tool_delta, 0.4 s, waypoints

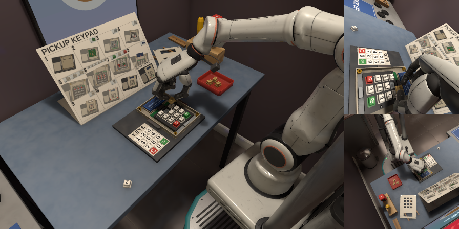R 3 611 660, -1 100 0, -99 -1 -11, 6, tips 24 47 154, 25 86 157, 9 64 89, -14 60 80, -31 59 73. Base. Camera 1542, 1 73 69, 100 -1 0

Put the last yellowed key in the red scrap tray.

R408364491501500546494t501504499i501496498m500499500r500500500l501500500 B500500500
